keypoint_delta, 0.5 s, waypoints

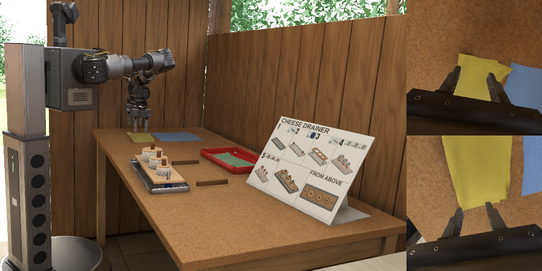R -328 391 2036, 0 100 0, 92 0 38, 46. L -397 391 2238, 0 100 1, 92 0 38, 54. Base. Camera 458, 1 19 98, 100 -6 0

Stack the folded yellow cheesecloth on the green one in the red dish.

R478486491504500501495500498 L479486491492500496508500503
